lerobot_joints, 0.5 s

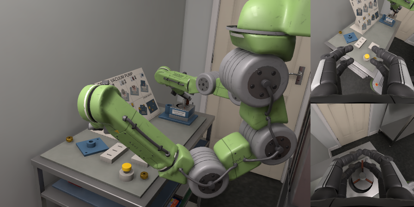R joints 23 19 55 16 -17 -113 -141, 478 -590 151, -37 -72 -58, -89 45 1, 0, tips 19 -5 146, 18 7 146, -18 9 146, -18 -9 146. L joints 34 -24 69 88 129 -152 103, 457 201 301, 43 -71 -56, -84 -54 5, 43, tips 18 30 146, 18 -30 147, -18 -30 147, -18 30 147. Torso joints 763. Base. Camera 25 784 644, 41 -84 -36, -89 -46 5
{"right_j1.pos": 23.3, "right_j2.pos": 18.8, "right_j3.pos": 55.1, "right_j4.pos": 15.8, "right_j5.pos": -17.0, "right_j6.pos": -113.1, "right_j7.pos": -140.9, "right_grip.pos": 0, "right_thumb_x.pos": 18.6, "right_thumb_y.pos": -5.4, "right_thumb_z.pos": 145.9, "right_index_x.pos": 18.4, "right_index_y.pos": 7.5, "right_index_z.pos": 145.9, "right_middle_x.pos": -18.4, "right_middle_y.pos": 8.6, "right_middle_z.pos": 146.1, "right_ring_x.pos": -18.4, "right_ring_y.pos": -8.9, "right_ring_z.pos": 146.3, "left_j1.pos": 34.4, "left_j2.pos": -24.1, "left_j3.pos": 68.8, "left_j4.pos": 88.1, "left_j5.pos": 129.2, "left_j6.pos": -151.9, "left_j7.pos": 103.0, "left_grip.pos": 34, "left_thumb_x.pos": 18.4, "left_thumb_y.pos": 29.8, "left_thumb_z.pos": 146.4, "left_index_x.pos": 18.4, "left_index_y.pos": -29.6, "left_index_z.pos": 146.6, "left_middle_x.pos": -18.4, "left_middle_y.pos": -29.6, "left_middle_z.pos": 146.6, "left_ring_x.pos": -18.4, "left_ring_y.pos": 29.6, "left_ring_z.pos": 146.6, "t1.pos": 762.5, "forward.pos": 0.0, "left.pos": 0.0, "turn_left.pos": 0.0}

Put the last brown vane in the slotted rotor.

{"right_j1.pos": 23.2, "right_j2.pos": 18.9, "right_j3.pos": 55.2, "right_j4.pos": 15.6, "right_j5.pos": -15.9, "right_j6.pos": -113.3, "right_j7.pos": -140.8, "right_grip.pos": 0, "right_thumb_x.pos": 18.5, "right_thumb_y.pos": -2.8, "right_thumb_z.pos": 144.8, "right_index_x.pos": 18.4, "right_index_y.pos": 3.3, "right_index_z.pos": 143.9, "right_middle_x.pos": -18.4, "right_middle_y.pos": 4.1, "right_middle_z.pos": 144.2, "right_ring_x.pos": -18.4, "right_ring_y.pos": -4.0, "right_ring_z.pos": 144.3, "left_j1.pos": 34.4, "left_j2.pos": -24.1, "left_j3.pos": 68.8, "left_j4.pos": 88.1, "left_j5.pos": 129.2, "left_j6.pos": -151.9, "left_j7.pos": 103.0, "left_grip.pos": 35, "left_thumb_x.pos": 18.4, "left_thumb_y.pos": 30.0, "left_thumb_z.pos": 146.5, "left_index_x.pos": 18.4, "left_index_y.pos": -29.9, "left_index_z.pos": 146.6, "left_middle_x.pos": -18.4, "left_middle_y.pos": -29.9, "left_middle_z.pos": 146.6, "left_ring_x.pos": -18.4, "left_ring_y.pos": 29.9, "left_ring_z.pos": 146.6, "t1.pos": 762.5, "forward.pos": 0.0, "left.pos": 0.0, "turn_left.pos": 0.0}
